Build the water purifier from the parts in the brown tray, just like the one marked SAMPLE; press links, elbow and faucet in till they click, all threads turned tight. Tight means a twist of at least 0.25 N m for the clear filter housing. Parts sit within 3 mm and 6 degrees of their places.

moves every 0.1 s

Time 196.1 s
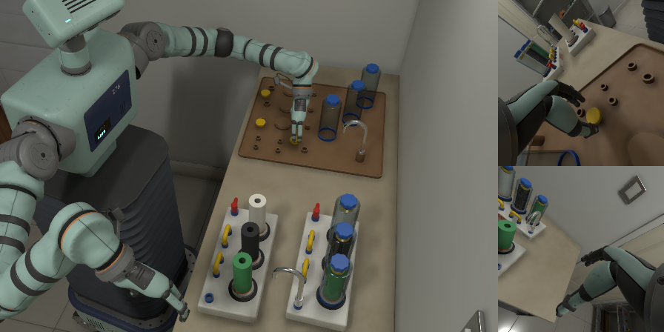C548 R459694346500600500592500462081t513490603i518589604m503590605e381697348 L534759518500600500504500600045t513490605i518432606m503431605e476718580

hold
hold
hold
L499505501
L499511501
L499512500
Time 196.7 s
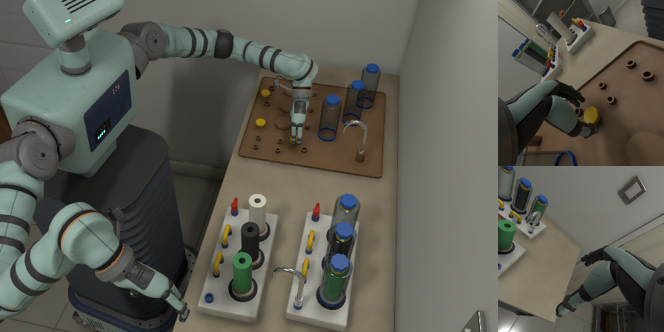C548 R459694346500600500592500462081t513490603i518589604m503590605e381697348 L534762518500600500504500600045t513490605i518432606m503431605e476720579

L499511500
L498507500
hold
hold
Lt500497500i500503500m500503500
Lt500495500i500505500m500505500
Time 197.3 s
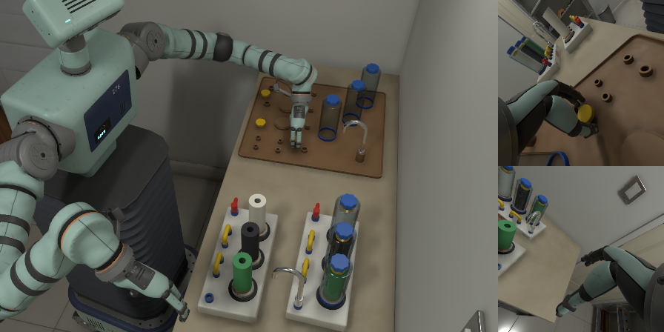C548 R459694346500600500592500462081t513490603i518589604m503590605e381697348 L534765518500600500504500600045t513490605i518432606m503431605e475721578

Lm500505500
Lt500495500i500506500m500505500
Lt500496500i500506500m500505500
Lt500496500i500506500m500505500
Lt500496500i500506500m500505500
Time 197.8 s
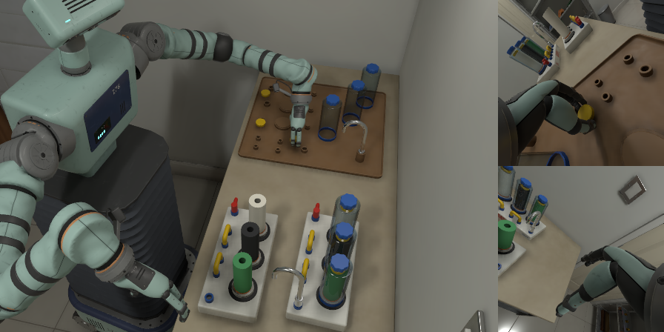C548 R459694346500600500592500462081t513490603i518589604m503590605e381697348 L534765518500600500504500600029t513483605i518441606m503440605e475721578

Lt500495500i500506500m500505500
Lt500500499i500501500m500505500
Lt500495499i499504499m500501500
L500499501t501488497i499508497m500502498
Lt501481496i499511497m501503498
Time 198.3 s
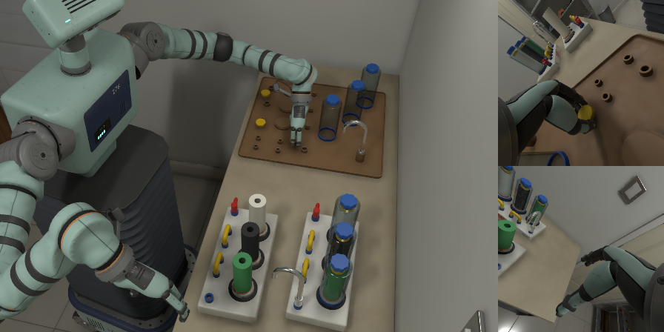C548 R459694346500600500592500462081t513490603i518589604m503590605e381697348 L534765518500600500504500600026t513482604i518444606m503443605e476721578

L499497500i500511497m501504498
L498488499m500505499
L497477496i499512496
L494468486m500506498
L491462476
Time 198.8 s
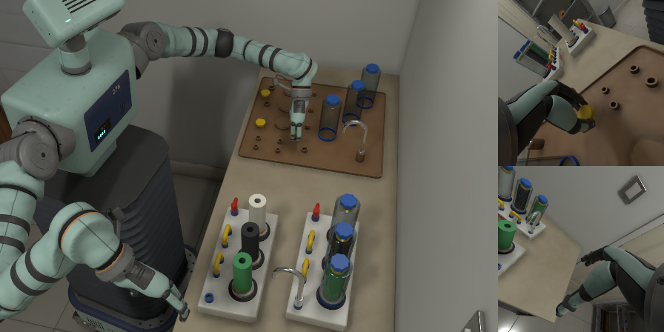C548 R459694346500600500592500462081t513490603i518589604m503590605e381697348 L533757515500600500504500600024t512481605i518444605m503443605e477717579

L489459470
L488459468
L488459468
L488459467
L487462465
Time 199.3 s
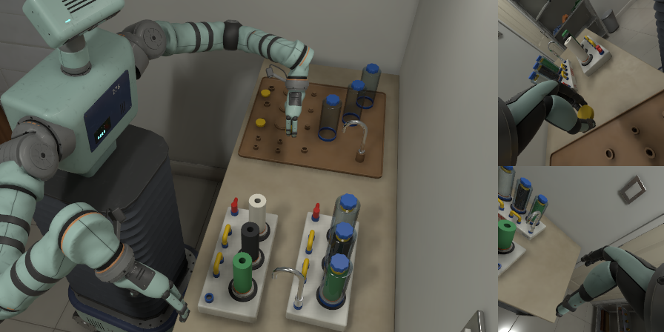C548 R459694346500600500592500462081t513490603i518589604m503590605e381697348 L527735497500600501504499600024t512481605i517444605m503443605e485708575

L485467462e519491476
L484473458e519495471
L483480454
L483488453
L482494452
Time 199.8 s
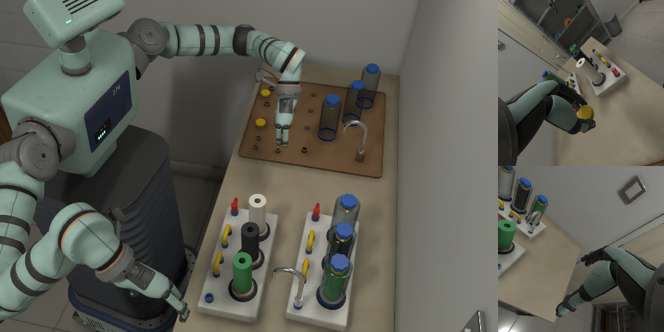C548 R459694346500600500592500462081t513490603i518589604m503590605e381697348 L519722473500600501504499600024t512481605i517444605m503443605e495703559

L482497451
L482498451
L481498451e507503455
L482498451e504503454
L482499452
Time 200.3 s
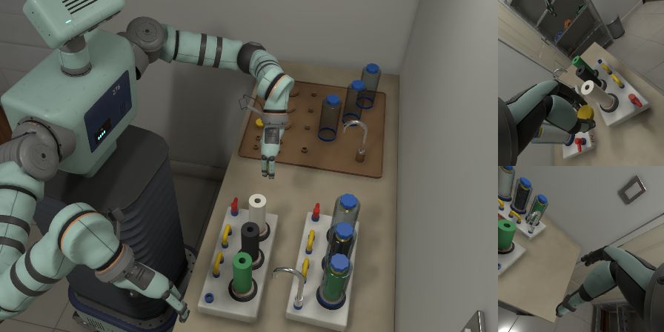C548 R459694346500600500592500462081t513490603i518589604m503590605e381697348 L509722445500600501504499600024t512481605i517444605m503443605e500703535

L483500456
L488503467
L492506479
L496504491
hold
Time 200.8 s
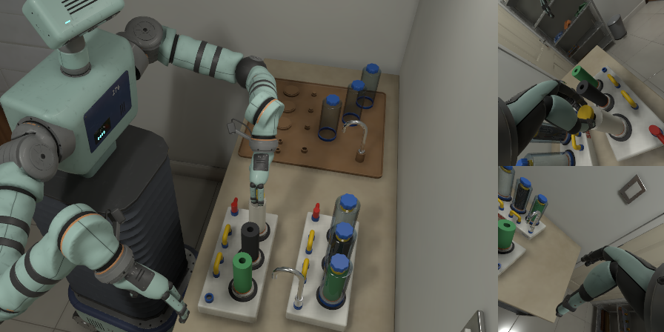C548 R459695346500600500592500462081t513490603i518589604m503590605e381697348 L503724429500600500504500600024t512481605i517444605m503443605e500703521

hold
hold
hold
hold
hold
L500499503
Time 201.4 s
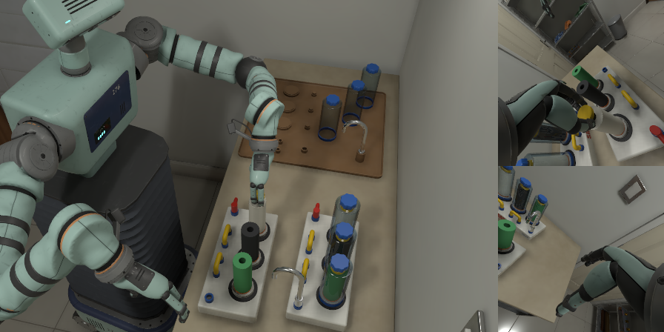C548 R459694346500600500592500462081t513490603i518589604m503590605e381697348 L503724429500600500504500600024t512481605i517444605m503443605e500704521

hold
hold
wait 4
L498499501499500501500
L498500500499500502500
L498501500
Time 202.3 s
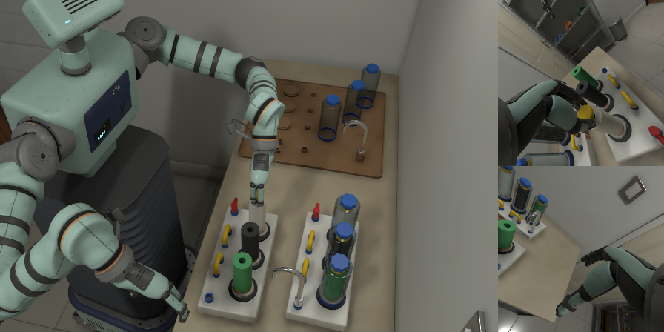C548 R459694346500600500592500462081t513490603i518589604m503590605e381697348 L503724429498600499504501600024t512481605i517444605m503443605e499704521

L499501501
L499502502
L499503502
hold
L500501501
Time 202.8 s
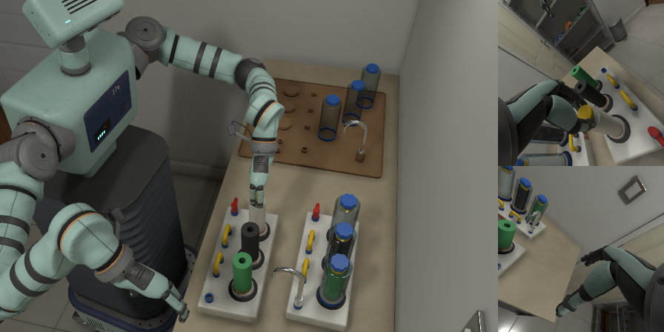C548 R459694346500600500592500462081t513490603i518589604m503590605e381697348 L503726429498600499504501600024t512481605i517444605m503443605e499705522

L500501501
hold
Lt501487497i500508498m500503499
L500500501t500495499i500503499m500501499
L500499501t500501500i500499500m500499500
Lt500501500i500499500m500499500
L499499502t500502500i500498500m500498500
L499494502t500502500i500498500m500497500
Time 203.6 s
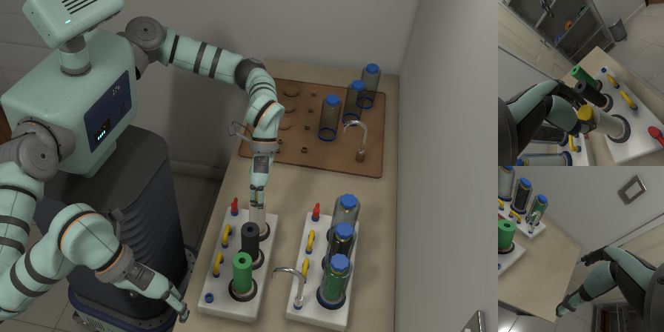C548 R459694346500600500592500462081t513490603i518589604m503590605e381697348 L503726429498600499504501600029t512484605i518442605m503441605e499705521

L499490502t500505500i500493500m500494500
L500490502500500499500t500503500
L500492503501500498500
Li500498500m501498501
hold
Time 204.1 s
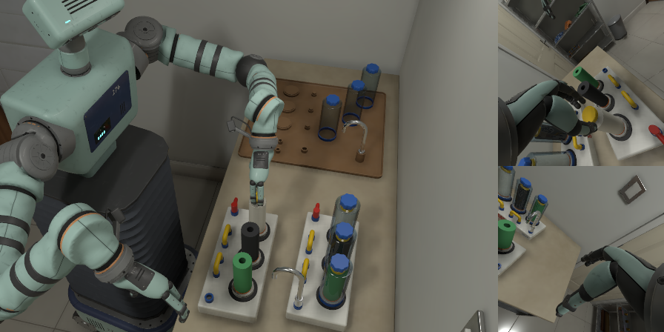C548 R459694346500600500592500462081t513490603i518589604m503590605e381697348 L503722429500600500504500600039t512487605i518435605m503435605e500702521

L500498501
Lt501493500i500506500m500506500
Lt501487500i500512500m500512500
Lt500487500i500512500m500513500
Lt500494500i500504500m500503500
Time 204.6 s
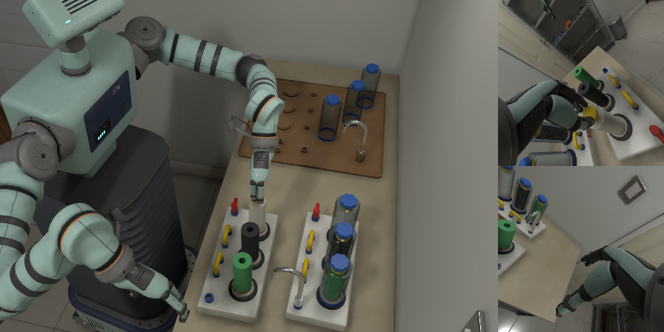C548 R459694346500600500592500462081t513490603i518589604m503590605e381697348 L503722429500600500504500600016t513475605i518446606m504446606e500702521

Lt501489497i500508498m500504498
Lt500499500i500503500m500504500
Lt500495498i500504499m500503499
Lt502481492i499513495m500507497
Lt500499500i500501500m500501500
